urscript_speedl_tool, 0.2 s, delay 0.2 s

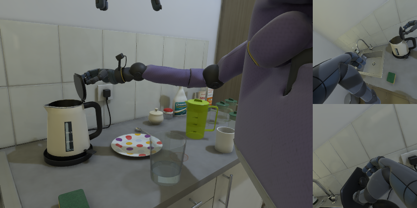R -262 135 802, -80 35 -49, -54 -5 84, 55, tips 17 5 106, 26 75 107, 7 75 107. L -54 -78 421, 0 100 0, 100 0 -8, 83, tips 17 11 104, 26 -92 107, 7 -92 107. Camera 429, 1 26 97, 100 -5 0

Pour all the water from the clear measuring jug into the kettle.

speedl(in_tool([0.000, 0.001, -0.088, 0.02, 0.03, -0.01]), a=5) # right
rq_move(85) # right
set_thumb([0.000, 0.000, 0.000]) # right
set_index([0.000, 0.000, 0.000]) # right
set_middle([0.000, 0.000, 0.000]) # right
speedl(in_tool([0.000, 0.000, 0.000, 0.00, 0.00, 0.00]), a=5) # left
rq_move(0) # left
set_thumb([0.000, 0.000, 0.000]) # left
set_index([0.000, 0.000, 0.000]) # left
set_middle([0.000, 0.000, 0.000]) # left
